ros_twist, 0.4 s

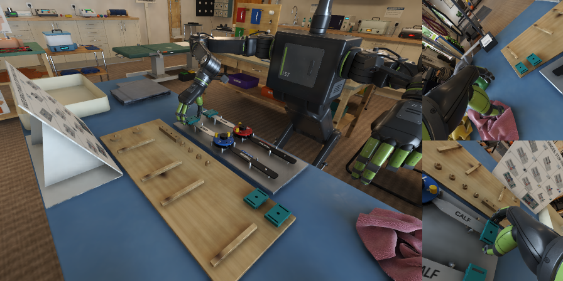R 493 -192 48, 0 -1 -100, 100 1 0, 62, tips 15 9 124, 24 86 126, 6 86 126, -10 42 56, -22 42 51. L 481 392 181, -1 0 -100, -100 0 1, 71, tips 15 -4 125, 24 -89 125, 6 -90 126, -10 -40 66, -21 -39 60. Base. Camera 940 423 440, -56 -62 -55, -76 65 4

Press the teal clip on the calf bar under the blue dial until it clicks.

right_twist: {linear: {x: -0.001, y: -0.001, z: 0.012}, angular: {x: 0.00, y: 0.00, z: 0.00}}
right_gripper: {position: 0.064}
right_thumb: {thumb_x: 0.000, thumb_y: 0.000, thumb_z: 0.000}
right_index: {index_x: 0.000, index_y: 0.000, index_z: 0.000}
right_middle: {middle_x: 0.000, middle_y: 0.000, middle_z: 0.000}
right_ring: {ring_x: 0.001, ring_y: -0.005, ring_z: 0.020}
right_little: {little_x: -0.001, little_y: -0.002, little_z: 0.015}
left_twist: {linear: {x: 0.000, y: 0.000, z: 0.000}, angular: {x: 0.00, y: 0.00, z: 0.00}}
left_gripper: {position: 0.071}
left_thumb: {thumb_x: 0.000, thumb_y: 0.000, thumb_z: 0.000}
left_index: {index_x: 0.000, index_y: 0.000, index_z: 0.000}
left_middle: {middle_x: 0.000, middle_y: 0.000, middle_z: 0.000}
left_ring: {ring_x: 0.000, ring_y: 0.000, ring_z: 0.000}
left_little: {little_x: 0.000, little_y: 0.000, little_z: 0.000}
cmd_vel: {linear: {x: 0.000, y: 0.000}, angular: {z: 0.000}}
